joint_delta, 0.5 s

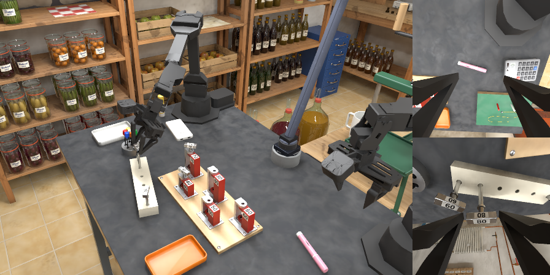R joints 41 11 102 -29 49 63, 459 -222 117, 50 -5 -86, 10 99 0, 52. L joints 37 -33 122 0 90 33, 210 356 211, 0 0 -100, 6 100 0, 66. Camera 807 614 733, -50 -67 -55, -81 59 1

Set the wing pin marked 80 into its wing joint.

R500502501498498501478
